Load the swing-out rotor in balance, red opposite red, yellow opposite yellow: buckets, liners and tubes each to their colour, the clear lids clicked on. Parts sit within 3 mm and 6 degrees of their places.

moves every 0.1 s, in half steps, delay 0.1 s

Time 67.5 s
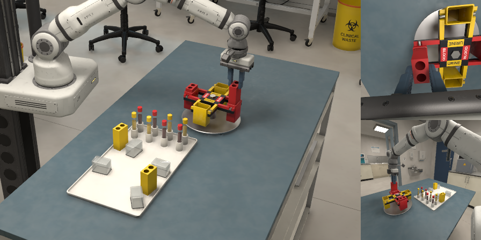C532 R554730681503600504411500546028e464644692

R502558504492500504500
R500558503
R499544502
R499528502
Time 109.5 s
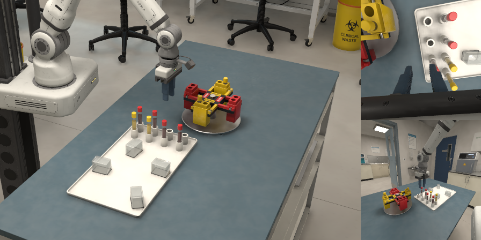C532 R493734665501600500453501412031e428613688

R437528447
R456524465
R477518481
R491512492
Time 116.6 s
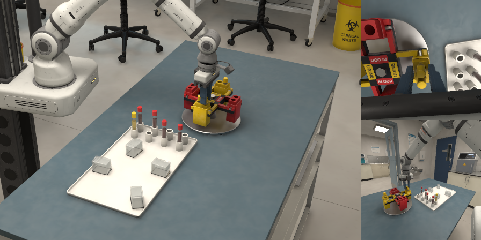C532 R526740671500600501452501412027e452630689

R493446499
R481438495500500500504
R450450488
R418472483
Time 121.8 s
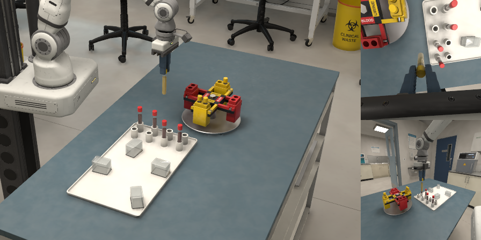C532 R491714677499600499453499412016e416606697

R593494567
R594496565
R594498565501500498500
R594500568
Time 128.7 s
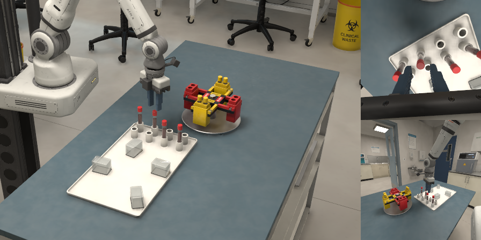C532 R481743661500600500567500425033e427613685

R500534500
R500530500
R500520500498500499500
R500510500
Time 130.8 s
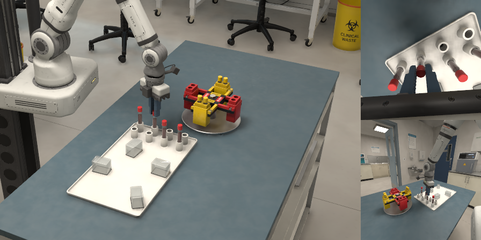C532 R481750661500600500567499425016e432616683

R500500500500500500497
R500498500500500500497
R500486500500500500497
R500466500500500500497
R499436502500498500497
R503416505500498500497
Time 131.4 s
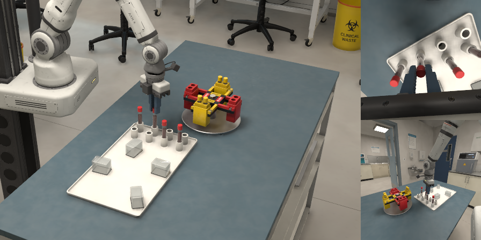C532 R481746661500600500567500426016e430615684

R520412523500494500500
R538422546500488500500
R554436564500484500500
R561448574502482501497
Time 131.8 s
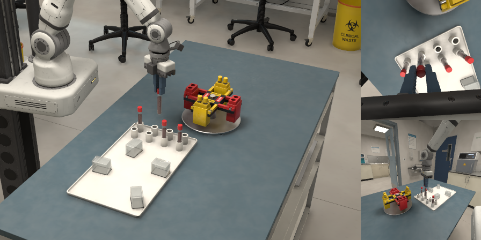C532 R486728667501600499571499430016e421609691

R564456577502480501497
R565462578500480500497
R566468581500480500497
R566474581501480498497
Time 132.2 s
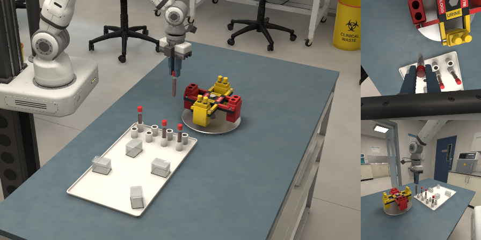C532 R499719683500600499580499440016e423609697

R562484573501482498497
R554492564500484500497
R536502544500488500497
R520508523501494498497
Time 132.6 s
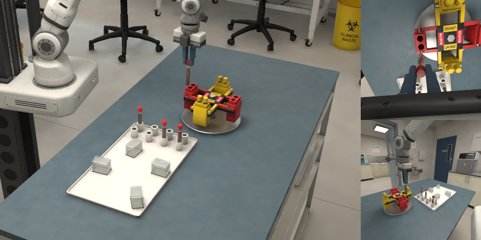C532 R511716698500600499587500451016e430612702

R507508508501498498497
R502506501500500500497
R502504501500500500497
R500502500500500500497
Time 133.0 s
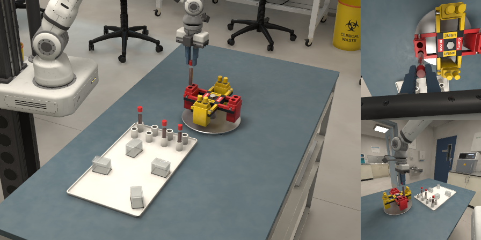C532 R513718700500600499588499453016e432614704

R498500499501500498497
R497500500500500500497
R500498500500500500497
R500498500500500500497
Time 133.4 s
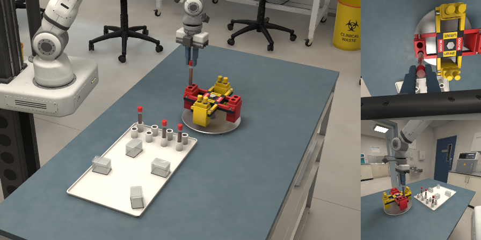C532 R513718700501600499588499453016e432614704

R500504500500500500497
R497510500500500500497
R499516502500500500497
R499518502500500500497
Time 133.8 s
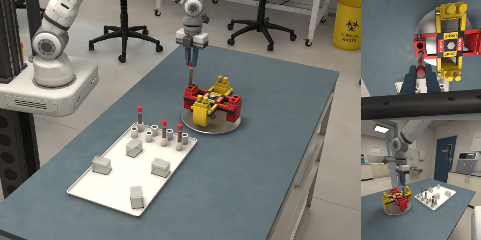C532 R513719700500600499588499453016e433614704

R500530500500500500497
R500548500500500500497
R500564500500500500497
R500574500500500500497
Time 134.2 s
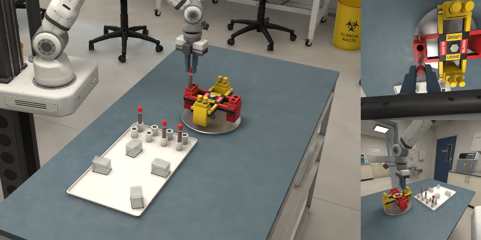C532 R513727700500600499588499453016e436616703

R498566499
R497548500500500500497
R497526500500500500497
R500512500
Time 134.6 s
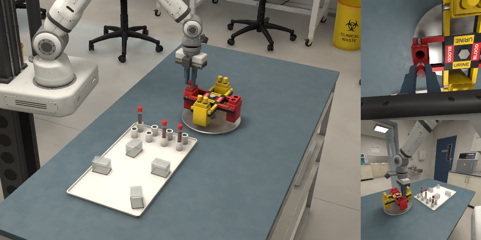C532 R513740700500600499588499453016e442620703

R500504500500500500497
hold
hold
R500500500500500500511
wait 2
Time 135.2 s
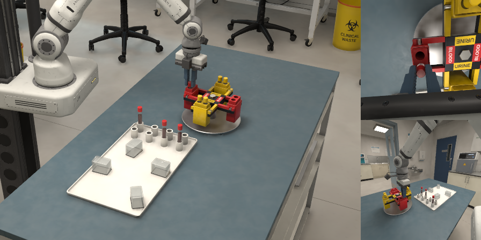C532 R513740700500600499588499452018e443621703

hold
R499498502
hold
hold
hold
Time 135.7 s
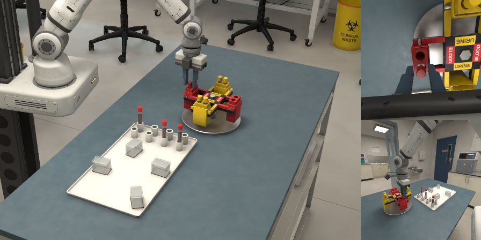C532 R513740700500600499588499452027e443620703

hold
R500484500
R499464494
R496448476
R493442454500500500506
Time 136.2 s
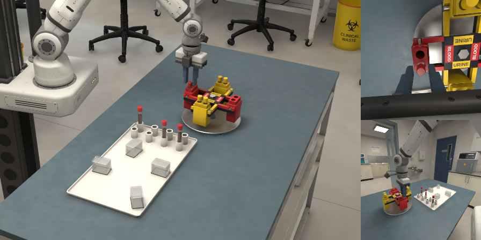C532 R513737700500600499588499453027e441619703

R489458422
R485476398
R483494387
R482502385
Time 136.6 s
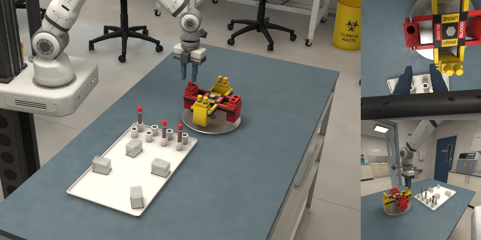C532 R511729688500600499588499453031e436616697

R482512385
R483516387500498500500
R485524388
R484532392
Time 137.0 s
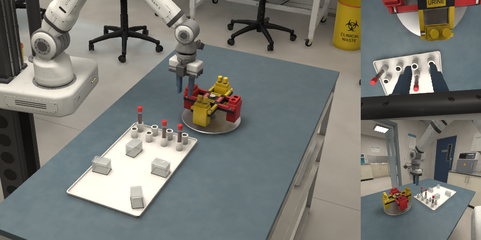C532 R507730661500600500588500453033e436618687

R484540405
R487544423
R493540451
R498530478
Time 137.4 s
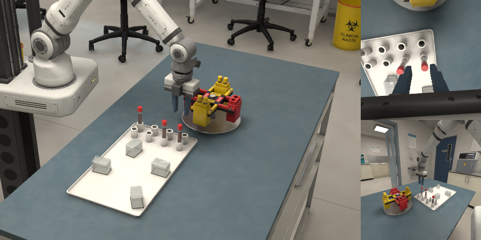C532 R504738642500600500588500453033e439623676

R499516494
R498508499
hold
hold
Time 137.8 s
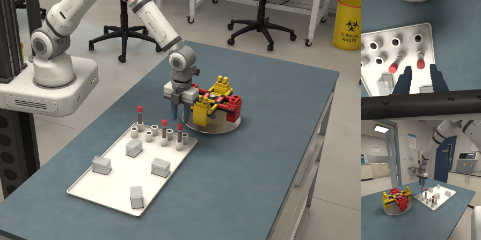C532 R504742638500600500588500453033e441625674

hold
R500506503
R500516500
R500528500
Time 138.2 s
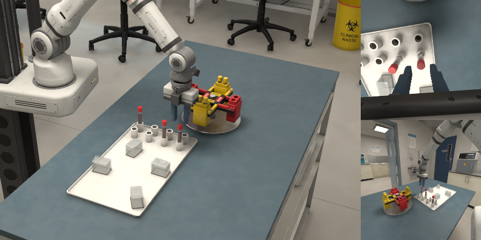C532 R504743638500600500588500453033e441625674

R500534500
R499530502
R500518500
R500508500
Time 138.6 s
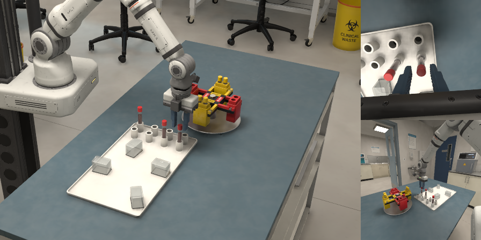C532 R504749639500600500588500453033e444628672

hold
hold
R500500500500500500480
hold
hold
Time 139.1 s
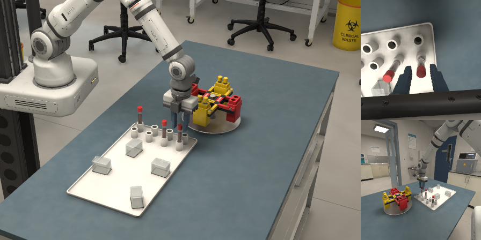C532 R504750639500600500588500453033e444629672

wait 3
R500498500
R500498500500500500497
R500498500500500500497
R500500500500500500497
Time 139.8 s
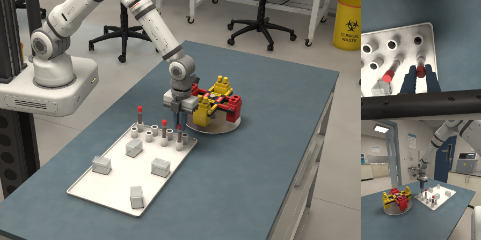C532 R504750639500600500588500453016e444629672

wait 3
R500482500
R500460500
R502426501
R505404507
